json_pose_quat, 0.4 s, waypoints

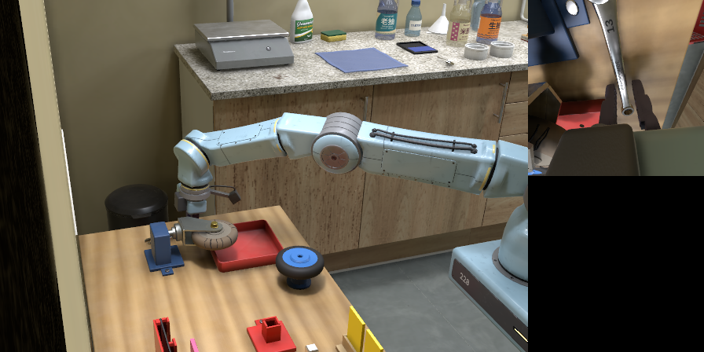R 656 -429 20, 7 0 -100, 7 -100 0, 21. Base. Camera 904 829 795, -28 -85 -45, -95 31 2
{"arm": {"position": [0.656, -0.429, 0.020], "rotation": [0.001, -0.999, -0.036, -0.037], "gripper": 0.021}, "base": [0.000, 0.000, 0.000]}

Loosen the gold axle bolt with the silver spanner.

{"arm": {"position": [0.657, -0.429, 0.012], "rotation": [0.001, -0.999, -0.036, -0.038]}}
